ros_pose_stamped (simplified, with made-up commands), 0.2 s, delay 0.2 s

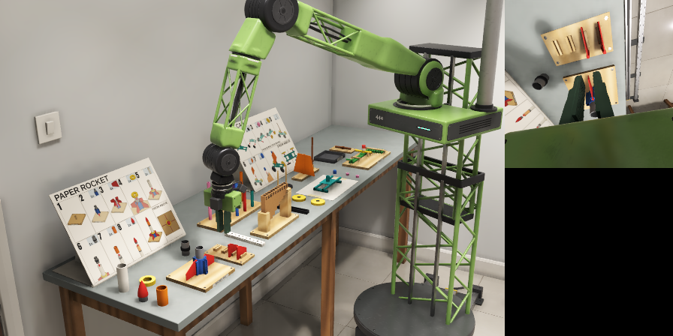R 888 -36 103, 1 0 -100, -38 93 0, 16. Base. Camera 1743 1394 874, -53 -78 -32, -82 57 -3
pose: {position: {x: 0.8878, y: -0.0357, z: 0.1026}, orientation: {x: -0.192, y: 0.981, z: -0.001, w: 0.003}}
gripper: {position: 0.0160}
base: {forward: 0.0000, left: 0.0000, turn_left: 0.000}

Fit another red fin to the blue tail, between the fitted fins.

pose: {position: {x: 0.8533, y: -0.0455, z: 0.0717}, orientation: {x: -0.192, y: 0.981, z: 0.000, w: 0.000}}
base: {forward: 0.0001, left: 0.0000, turn_left: 0.000}
